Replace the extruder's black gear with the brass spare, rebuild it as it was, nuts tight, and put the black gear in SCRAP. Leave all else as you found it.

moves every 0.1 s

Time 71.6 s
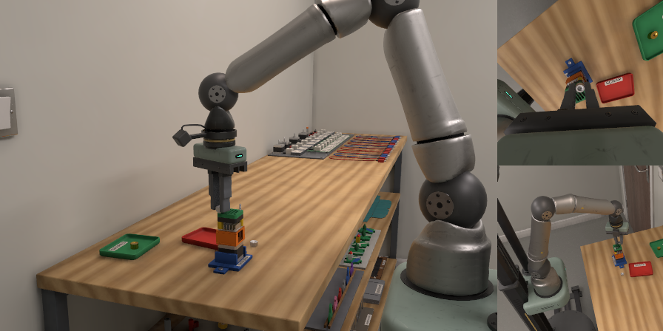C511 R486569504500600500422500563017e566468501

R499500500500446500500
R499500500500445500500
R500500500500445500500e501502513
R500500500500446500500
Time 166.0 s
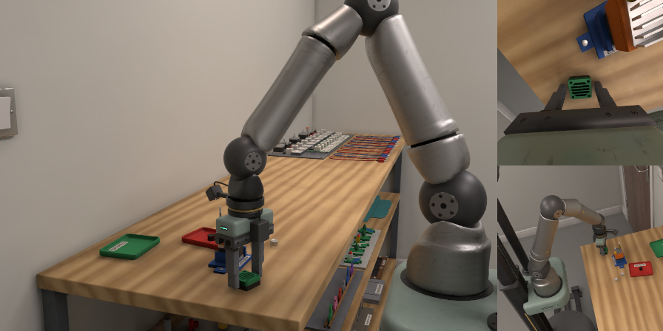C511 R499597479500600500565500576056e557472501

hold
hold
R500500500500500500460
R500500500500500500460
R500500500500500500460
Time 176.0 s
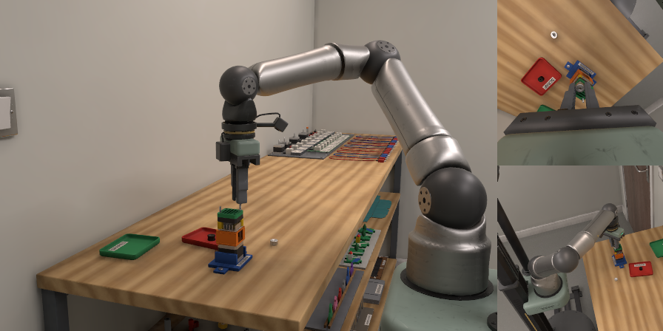C511 R496566508500600500536500407017e574497553

R500506500
R500506500
R500505500
R500504500
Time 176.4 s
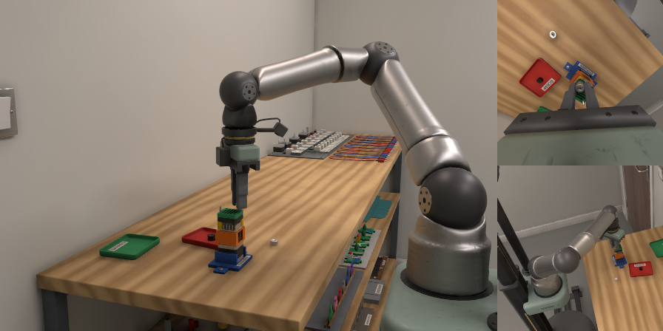C511 R496569508500600500536500407017e573497554

R500503500
R500501500
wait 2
R500501500500523500500
R500501500500546500500
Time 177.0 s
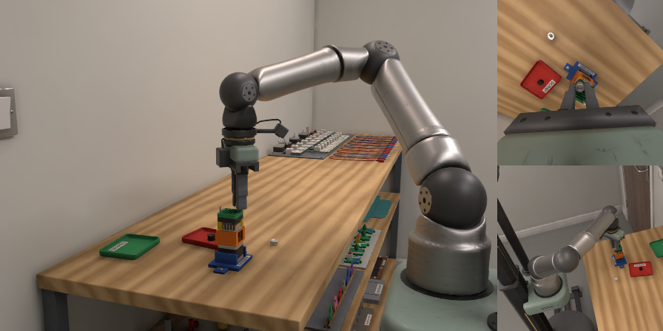C511 R496569508500600500522500403017e573495552

R500501500500553500500
R500501500500554500500
R500501499500554500500
R500501499500554500500
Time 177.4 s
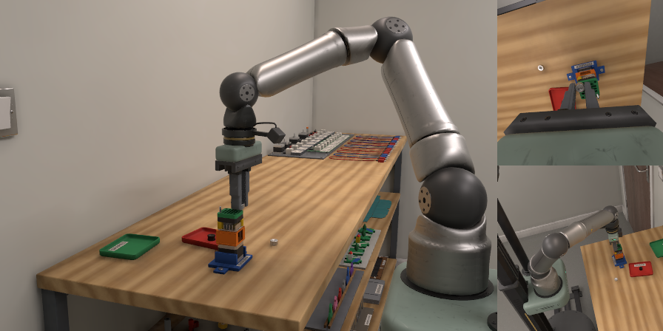C511 R496569509500600500443500418017e576483540

R500501499500553500500
R500501499500553500500
R500501498500554500500
R499501498500554500500e498484468
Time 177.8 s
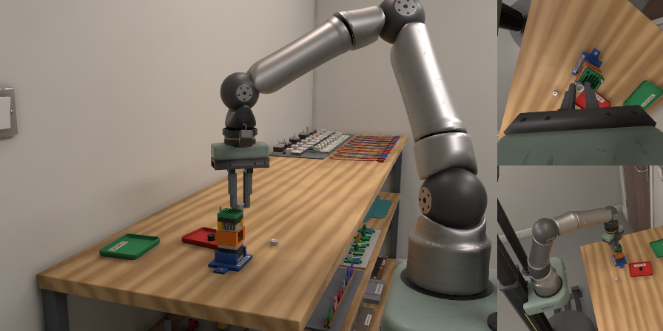C511 R496569509500600500401500486017e577474525

R499501498500553500500
R499501498500553500500
R499501498500554500500
R498501498500554500500
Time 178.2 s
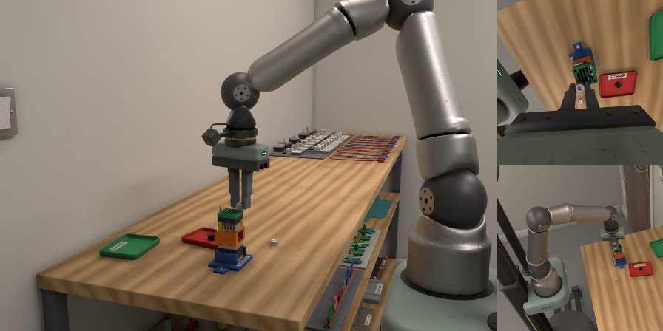C511 R496569509500600500423500563017e576469512

R498501499500554500500e496496484
R498501499500553500500
R498501499500553500500
R498501499500554500500
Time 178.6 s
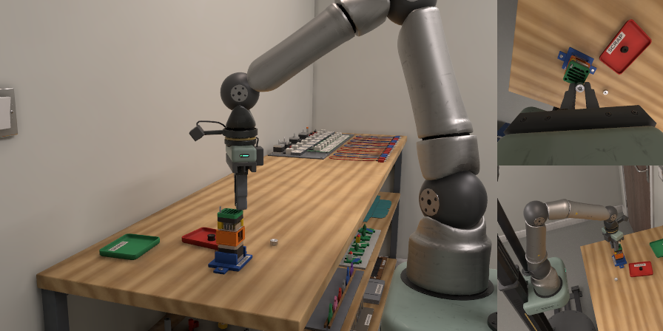C511 R496569508500600500494500600017e575467504

R498501499500554501500
R498501500500553501500
R498501500500553500500e498500496
R498501500500554500500
